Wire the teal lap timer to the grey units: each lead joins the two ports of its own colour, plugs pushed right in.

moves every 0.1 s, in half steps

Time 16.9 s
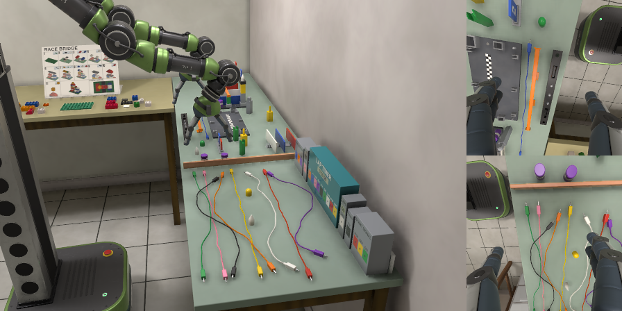C527 R478646568500600500597500522126t500425646i512574647m488574647e415559554 L453646676500600500403500478126t500575645i512426647m488426647e391559662

R497498500t500501500i500499500m500499500 L497498500t500499500i500501500m500501500
R497502500500500497500t500509500i500491500m500491500 L499500498500500497500t500491500i500509500m500509500
R497510500502500493500t500512500i500488500m500488500 L503502500502500493500t500488500i500512500m500512500
R498528497503498485500t500511500i500489500m500489500 L508510501503500485500t500489500i500511500m500511500
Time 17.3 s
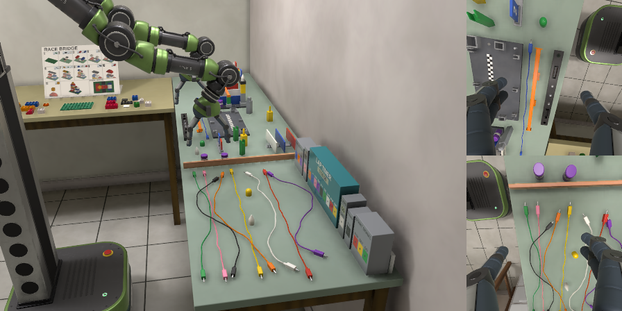C527 R478647568502600500597498522111t500435646i512563647m488563647e415560554 L454646676502600501403502478112t500565646i512436647m488436647e390560661

R495546491505496478500t500510499i500490499m500490499 L517520505506500475500t500489500i500511500m500511500
R479550471504486476500t500511500i500489500m500489500 L522530502507500467500t500489500i500511500m500511500
R459538446503472482500t500511500i500489500m500489500 L527536502509498460500t500489500i500511500m500511500
R443520428502462486500t500512500i500488500m500488500 L508530478507494464500t500489500i500511500m500511500
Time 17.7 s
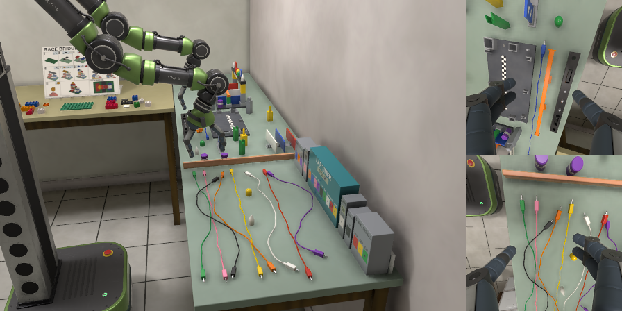C527 R476654565512599503595487529089t500446646i512552647m488552647e405569551 L458651677517598504404517478089t500554646i512447647m488447647e384565660

R436504420499460486500t500511500i500489500m500489500 L475516446504488476500t500489500i500511500m500511500
R433496420496460483500t500511500i500489500m500489500 L441500419500484484500t500489500i500511500m500511500
R432492421494460479500t500511500i500488500m500488500 L419488406498480488500t500489500i500511500m500511500
R429490418492458486500t500512500i500488500m500488500 L408480402494480487500t500489500i500512500m500512500
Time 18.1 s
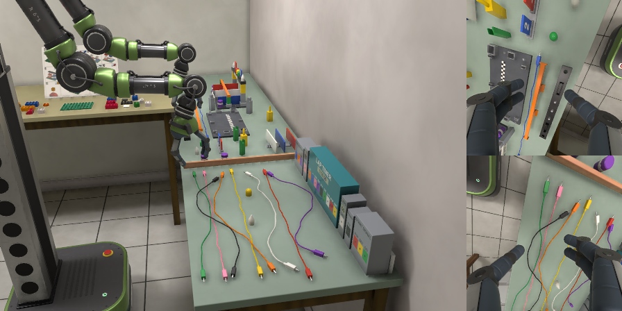C527 R465654550522597507582478552058t500462646i512537647m488537647e385580544 L450652664529595508410530469060t500539646i512462647m488462647e368576654

R428490417489458496500t500512500i500488500m500488500 L404476400492480483500t500488500i500512500m500512500
R431490414485456507500t500512500i500488500m500488500 L402476399489482486500t500488500i500512500m500512500
R433490416484458515500t500503500i500499500m500499500 L402476399486482488500t500488500i500512500m500512500
R436490420486458521500t500511497i500492498m500492498 L404476400482482494500t500490497i500508498m500508498
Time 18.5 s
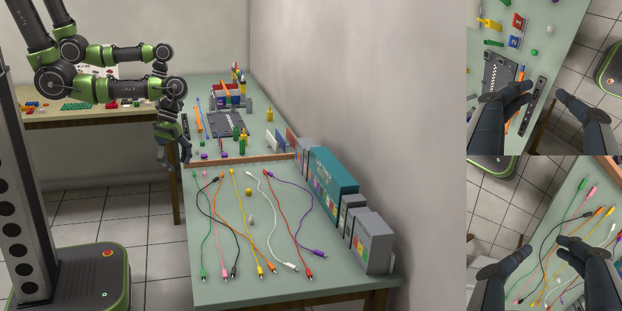C527 R455653537518598505569483570037t500473646i512527647m488527647e371584541 L436648649535593507416535459035t500526646i512474647m488474647e346584648

R440492425487462526500t500505500i500495500m500495500 L406476401480482498500t500496500i500504500m500504500
R446492433490466526500t500505500i500495500m500495500 L415478409480486503500t500492497i500506498m500506498
R453494441492470522500t500502500 L425482422481488505500t500484494i500513496m500513496
R463494453494476515500t500515495i500489497m500489497 L443486441484492505500t500496499i500503499m500503499
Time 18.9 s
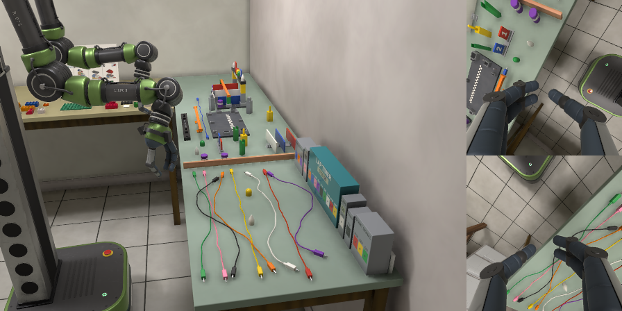C527 R445651524503600501553497585025t500479645i512522647m488522647e367585539 L421644632535594499420529447009t500512641i512486644m488486644e331586647

R471496467496482508500t500501500i500499500m500499500 L460490460488494504500t500506503i500496502m500496502
R481496479498488504500t500497501 L476494476
Ri500504501m500504501
Rt500496501
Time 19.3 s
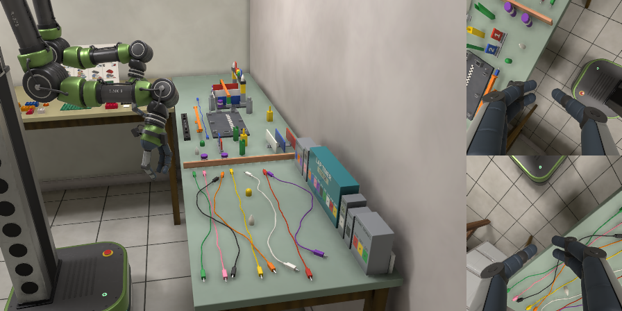C527 R442651521500600500547500588023t500480645i512520646m488520646e365585539 L417643628533594496421526445024t500521646i512480647m488480647e327586647

Lt500501500
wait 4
R496498501
L496498501
hold
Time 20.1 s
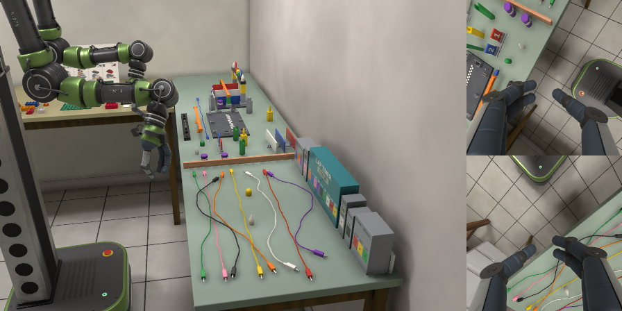C527 R442651521500600500547500588025t500479645i512521646m488521646e364585539 L417644628533594496421526445025t500521645i512480647m488480647e326586647

hold
hold
hold
B502499500
B507495500
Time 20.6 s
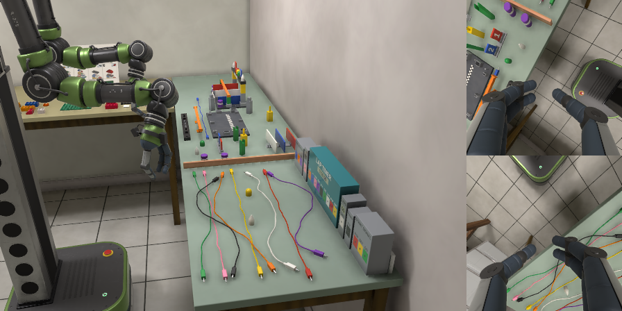C527 R442651521500600500547500588025t500479645i512521646m488521646e364585539 L417643628533594496421526445025t500521645i512480647m488480647e326586647

B515490499
B523485498
B530481498
B536476498
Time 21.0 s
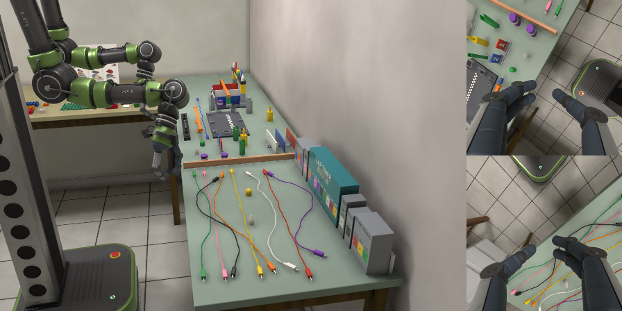C527 R451650517500600500547500588025t500479645i512521646m488521646e374585535 L426643624534594496421526445025t500521645i512480647m488480647e336586643

B542472497
B547468497
B552466496
B555464496
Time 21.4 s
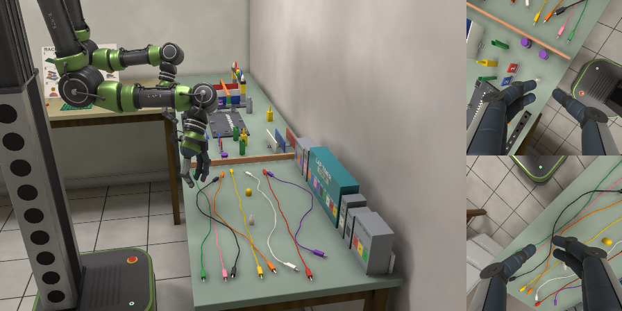C527 R475651506500600500548500588025t500479645i512521646m488521646e395585526 L452643614533594495420526446025t500521645i512480647m488480647e358586635

B558462496
B560460496
B562459496
B561460496
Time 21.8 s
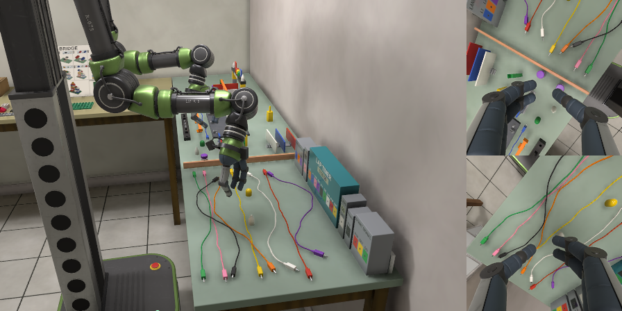C527 R499651495500600500549500587025t500479645i512521646m488521646e422585515 L477643603533594495419526447025t500521645i512480647m488480647e387586624

B560461496
B558462496
B555463496
B551466497
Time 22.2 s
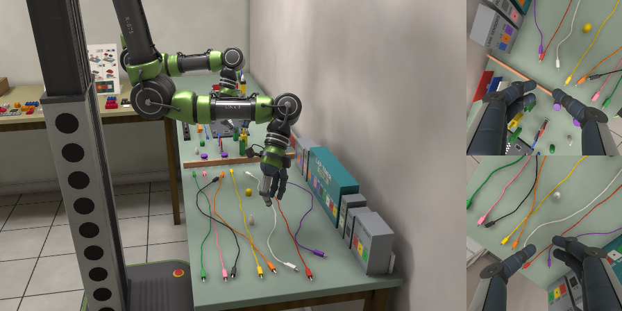C527 R528651481500600500550500586025t500479645i512521646m488521646e448586504 L508644589533594495419525448025t500521645i512480647m488480647e414586613

B547469497
B542473497
L497498502 B535477498
B528481498
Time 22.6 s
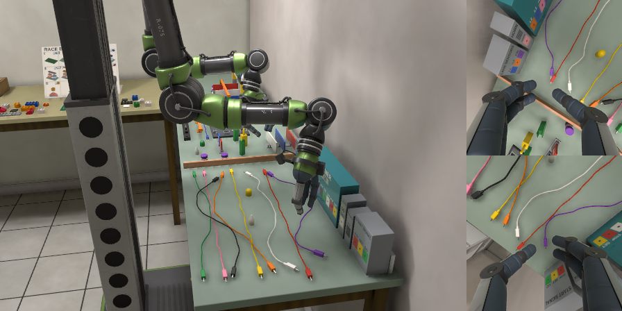C527 R547651473500600500551500586025t500479645i512521646m488521646e467586495 L526644581533594495418525448025t500521645i512480647m488480647e434586605

B521486499
B514491499
B507496500
hold
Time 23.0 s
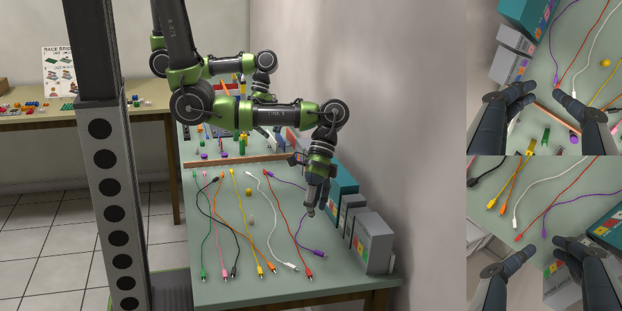C527 R552651470500600500551500586025t500479645i512521646m488521646e474586492 L532643578533594495418526449025t500521645i512480647m488480647e441586602

hold
hold
hold
hold
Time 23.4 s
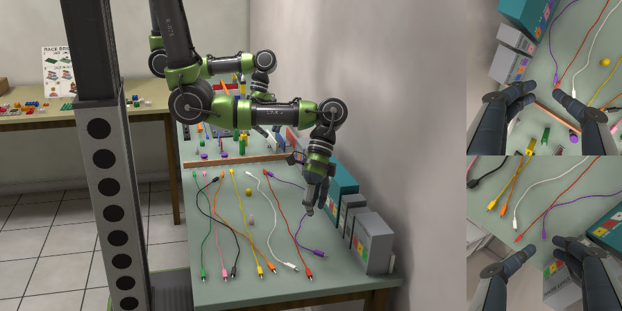C527 R551651471500600500551500586025t500479645i512521646m488521646e475585492 L531643579533594494418526448025t500521645i512480647m488480647e442586602

hold
hold
hold
hold
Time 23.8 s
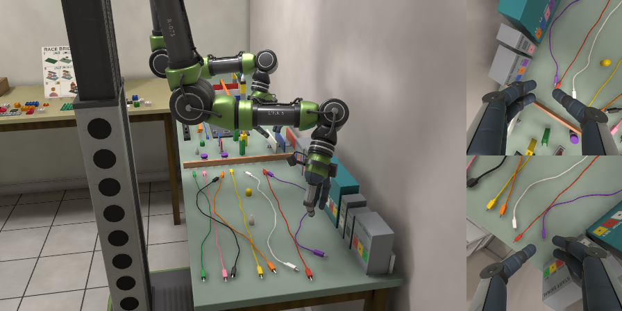C527 R552651470500600500551500586025t500479645i512521646m488521646e475585492 L532643579533594494418526448025t500521645i512480647m488480647e442586602

R497506500 L497510500500500503500
R502518499 L500524497501500507500
R506540495500502500500 L502552496503500516500
R509560493 L505578493504500525500
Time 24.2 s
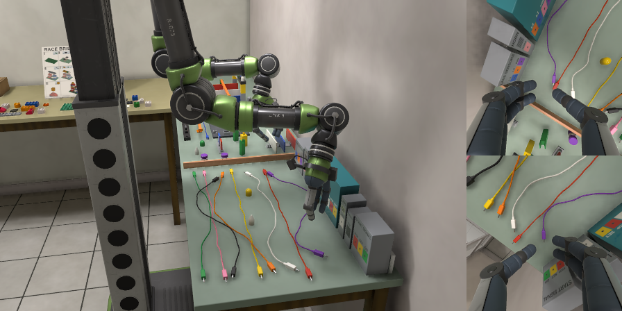C527 R552655470500600500552500586025t500479645i512521646m488521646e476585492 L532649578528596495417521449025t500521645i512480647m488480647e444586601

R510580490500504500500 L507604492507500531500
R510590490 L507618492508500535500
R508586488500504500500 L504612492506500533500
R507572489 L502596493505500529500
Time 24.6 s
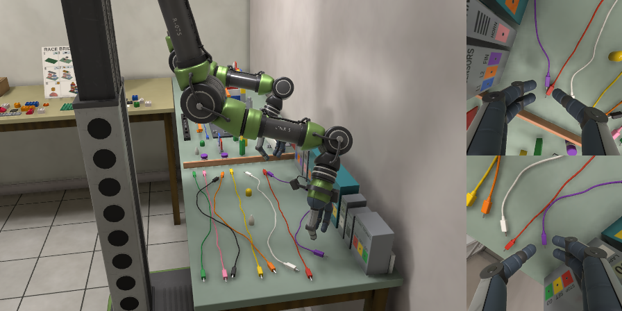C527 R554669468499600500553500585025t500479645i512521646m488521646e482584491 L533667577509600499414507449025t500521645i512479647m488479647e459585599

R505552493 L501568494503500523500
R500534497499502498500 L498544497
R500516500 L497522500502500509500
R497506500 L497510500
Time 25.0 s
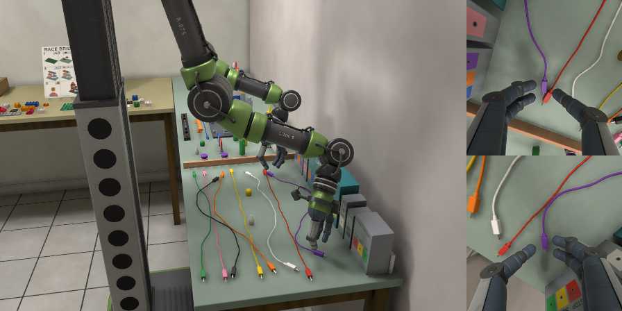C527 R555675467500600500554500584025t500479645i512521646m488521646e486583490 L533675576500600500414500449025t500521645i512479647m488479647e470582597

hold
hold
hold
R498506501 L492504506499496498500
R498512501500502500500 L486510514499490498500
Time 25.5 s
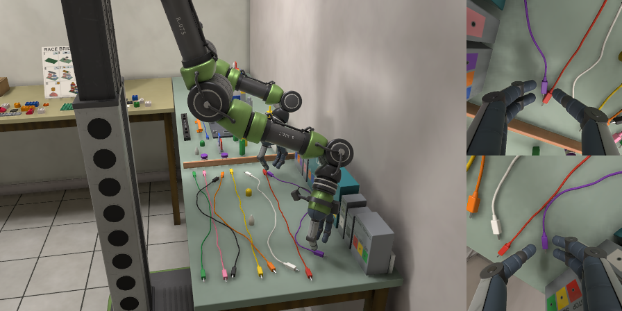C527 R555675467500600500554500584025t500479645i512521646m488521646e486583490 L533675576500600500414500449025t500521645i512479647m488479647e471582597

R498522501 L481522518500488500500
R500526500500504500500 L483528517500488500500
R498526501 L488534510
R498522501 L496534501
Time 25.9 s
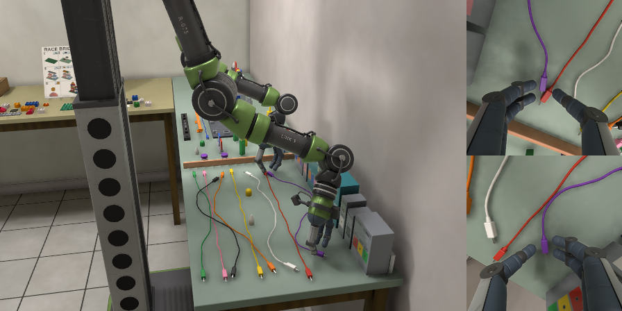C527 R555680467500600500556500583025t500479645i512521646m488521646e490582490 L530680579500600500418500443025t500521645i512479647m488479647e470582598

R498518501 L505524491
R498516501 L510512484
R498512501 L509504483
R497508500 L506504488
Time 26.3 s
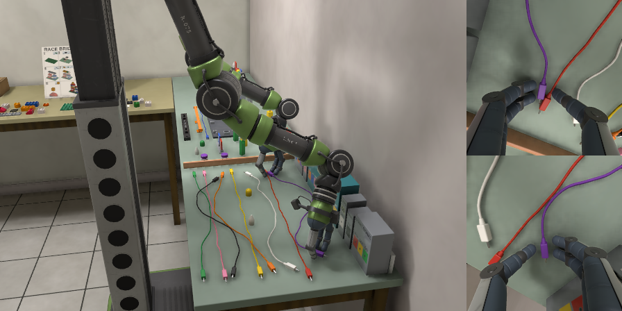C527 R555683467500600500556500583025t500479645i512521646m488521646e492581490 L532683577500600500418500443024t500521645i512480647m488480647e473581597

Lt500501500
hold
hold
Rt500503501i500497501m500497501 L500500497t500497500i500504500m500504500
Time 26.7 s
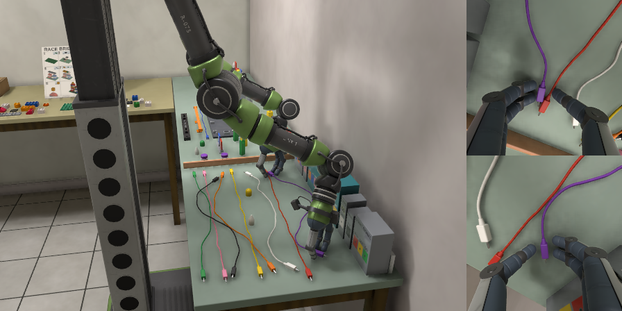C527 R555683467500600500556500583025t500479645i512521646m488521646e492581490 L532683576500600500418500443024t500521645i512480646m488480646e475580597

Rt500504500i500496500m500496500 L502498496i500505500m500505500
R498502501502500499500 L501500494t500496500
Rt500505500i500495500m500495500 L500502497t500496500i500505500m500505500
Rt500505500i500495500m500495500 Lt500496500i500505500m500505500
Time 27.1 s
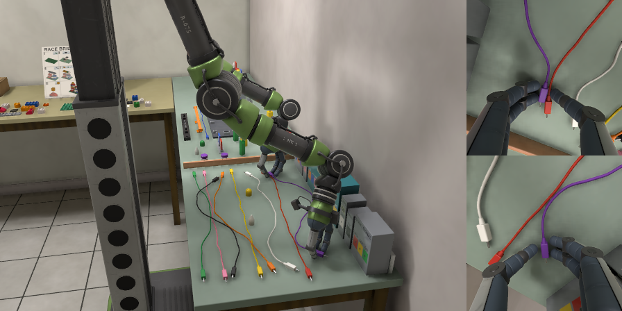C527 R555683467500600500556500583017t500482646i512516647m488516647e492581490 L533683575500600500418500443015t500517645i512486646m488485647e475580596

Rt500505500i500495500m500495500 Lt500496500m500505500
Rt500505500i500495500m500495500 Lt500496500i500505500m500499500
Rt500505500i500495500m500495500 Lt500495500i500505500m500499500
Rt500505500i500495500m500495500 Lt500495500i500500499
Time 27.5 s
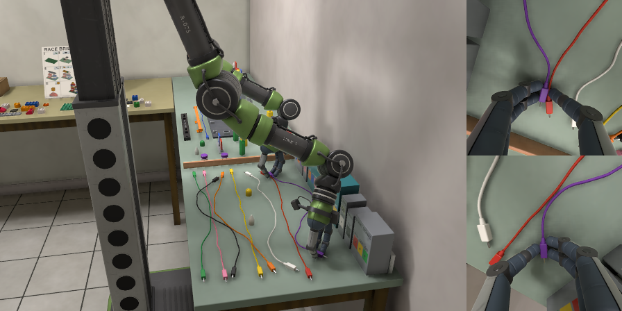C527 R555682467500600500556500583009t500485646i512511647m488511647e492581490 L532682575500600500418500443012t500515646i512489647m488485647e475580596

Rt500501500i500498500m500499500 Lt500494500i500499500
Rt500505498i500497499m500497499 Lt500494500
Rt500510496i500494497m500494497 Lt500493499
Rt500513494i500491496m500491496 Lt500492499
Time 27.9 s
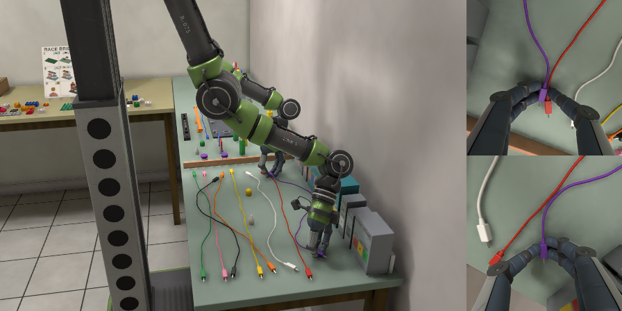C527 R555683467500600500556500583006t500487645i512510647m488510647e492581490 L532682575500600500418499443011t500513647i512487647m488484647e475580596

Lt500492499
Rm500491496 Lt500496498i500502499m500502499
R498502501 L498506504t500491496i500507498m500507498
Lt500487494i500510497m500510497
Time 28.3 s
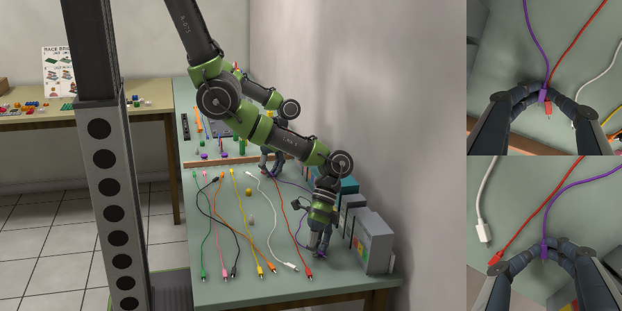C527 R555683467500600500556500583005t500487645i512509646m488510646e492581490 L532682575500600500418499443009t500511646i512487647m488484647e475580596

Lt500485493i500512496m500512496
Lt500486494
hold
hold
R498498501 L498498501
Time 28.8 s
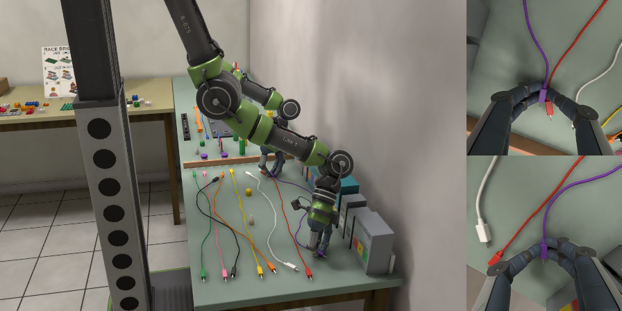C527 R555683467500600500556500583005t500487645i512509646m488510646e492581490 L533683575500600500418500443007t500510646i512488647m488485647e475580596

R498492501 L498492501
R497480502 L497482500
R497468502t500508498i500494498m500494498 L497470500
R495462504 L496464498
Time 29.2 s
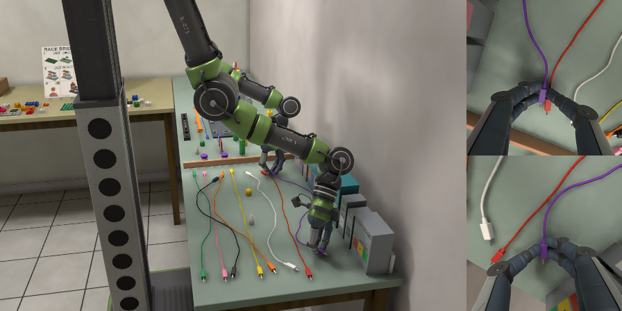C527 R555680468500600500556500583005t500487645i512510647m488510646e490582490 L533680575500600500418500443006t500510645i512488647m488485647e473581597

R497460505 L498462497
R497468505t500508497 L499468498
R498478504 L499478498
R498488501 L500486500
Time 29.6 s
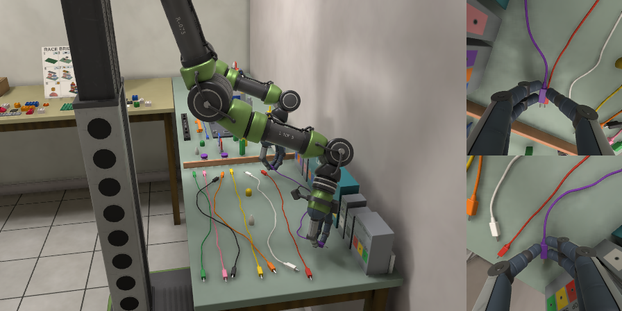C527 R555675468500600500556499583006t500487645i512510647m488510647e486583490 L532675575500600500418500443006t500510645i512488647m488485647e470582597

R498492501
R497496500
hold
hold
hold
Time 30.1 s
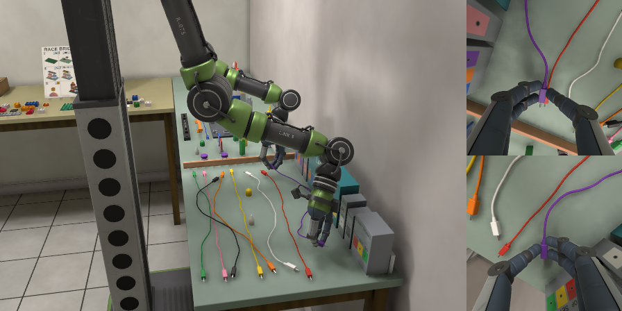C527 R555674468500600500556499583006t500487645i512510647m488510647e486583490 L533674575500600500418500443006t500510645i512488647m488485647e469582597

R498490504 L499490498
R497478505 L499478498
R494458512502498499500 L503458498499510498500
R490446516502494499500 L506446498500520497500
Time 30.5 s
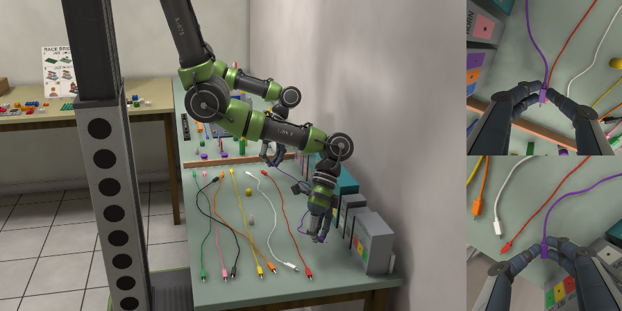C527 R555672469500600501556499583006t500487645i512510647m488510647e484584491 L533671574500600500417500444006t500510645i512488647m488485647e468583597

R489444519503492498500 L510446500500530487500
R487452518505490496500 L512454503500536477500
R488462517505490496500 L512464506499538473500
R487468518506490498500 L513468507500540472500
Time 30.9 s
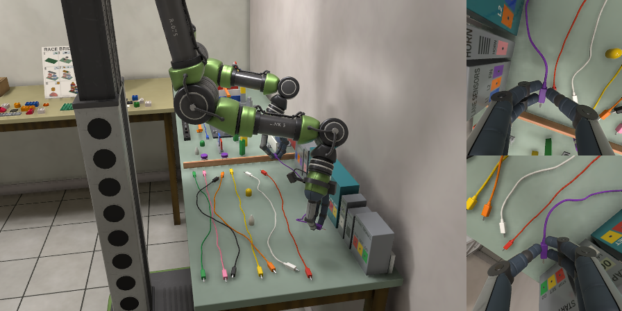C527 R553663472502600503551497586006t500488645i512510647m488510647e477585492 L535664574510599499409509460006t500510645i512488647m488485647e464584598

R488470517506488498500 L515470506502542473500
R487472518506488498500 L515472506502542473500
R487472518505488496500 L516472507503544475500
R486472521505488496500 L515474509505544478500
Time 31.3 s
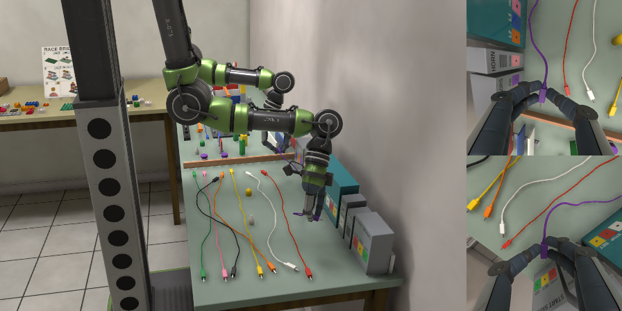C527 R551658475503600506545493589006t500488645i512510647m488510647e473586492 L539658575526596495404525486006t500510645i512488647m488485647e458585598

R485474522506488495500 L516474507508546481500
R484476525507488497500 L515478506509546483500
R484480528507486497500 L515480506512546486500
R487484531507486497500 L515484506511548488500
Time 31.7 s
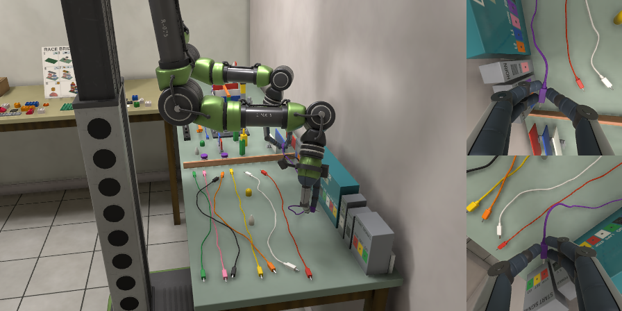C527 R549655479505599511538488592006t500488645i512510647m488510647e468586493 L542655576533594492407534513006t500510645i512488647m488485647e456585598

R485488535506486495500 L513488507514548492500
R484492538506488495500 L513492507515548496500
R484498544506488495500 L511498507516546500500
R483504547507486497500 L509504505514546504500
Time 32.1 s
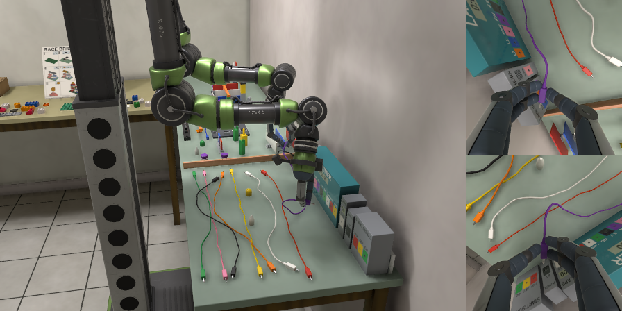C527 R547654486506599514531484594006t500488645i512510647m488510647e463586493 L544654578533594490415534540006t500510645i512488647m488485647e458585598

R485508548507486497500 L508508504515546509500
R486510550507486497500 L510510502514546512500
R486512550507488497500 L508510504516546513500
R486512550506488495500 L508512504515546516500
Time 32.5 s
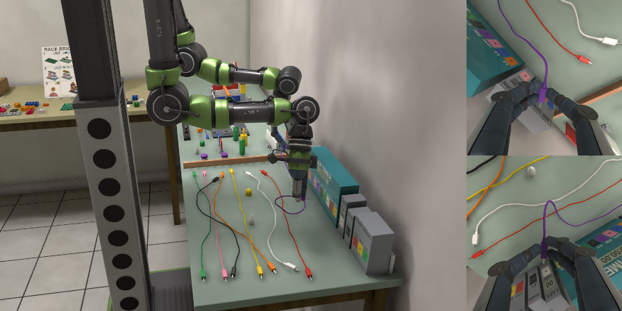C527 R545655494507598519523480595006t500488645i512510647m488510647e460586493 L546656578524597491427524564006t500510645i512488647m488485647e463584596

R485512548506488495500 L507512502515544519500
R485512545505488496500 L507514502515542522500
R487510541506488498500 L505516503513542523500
R490510539506490498500 L507524502512542521500
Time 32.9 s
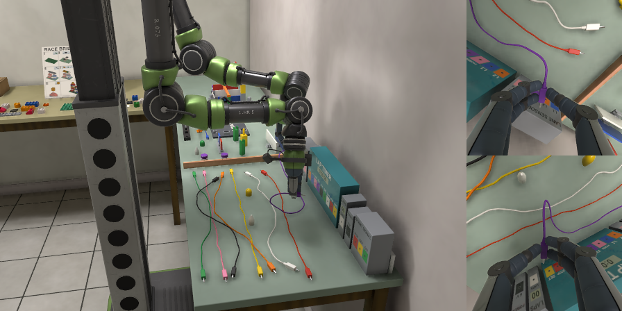C527 R542658501507597522516477596006t500488645i512510647m488510647e457586492 L547658579510599494443510582006t500510645i512488647m488485647e470582593

R490510536507490497500 L507538502508542514500
R492508532506490495500 L507554502505542506500
R495506522505490496500 L502562503501538502500
R497502512503492498500 L501560502502530499500
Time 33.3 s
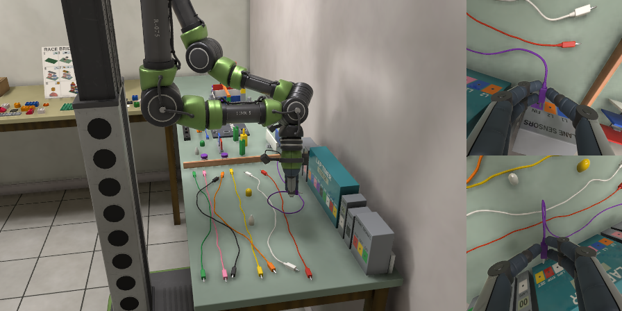C527 R542659506508596526510474596006t500488645i512510647m488510647e455586492 L548667579504600495463506593006t500510645i512488647m488485647e476580591

R499500506503494498500 L498546501500520497500
L500532500
L501516502499506498500
L500508500
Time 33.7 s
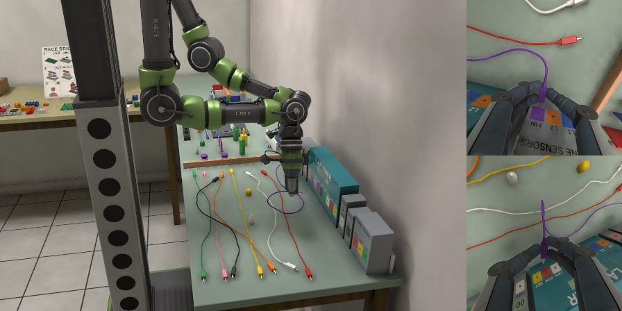C527 R542659506508596527508473596006t500488645i512510647m488510647e455586492 L548672579504600495469506595006t500510645i512488647m488485647e477579590

L498502501
hold
hold
L502498503500504500500
L508498504501508502500
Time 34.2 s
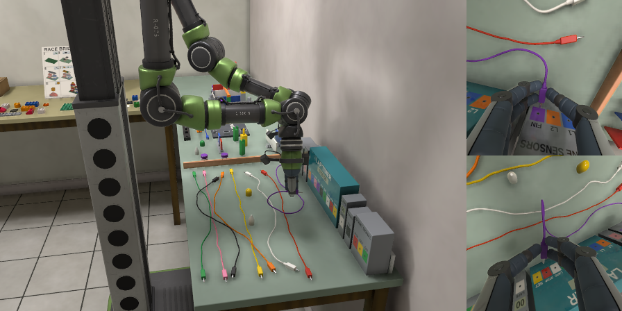C527 R542659506508596527508472596006t500488645i512510647m488510647e455586492 L549673579504600495471506596006t500510645i512488647m488485647e477579590

L514498504500510503500
L517498505500510503500
L517498505
L515498503500504500500
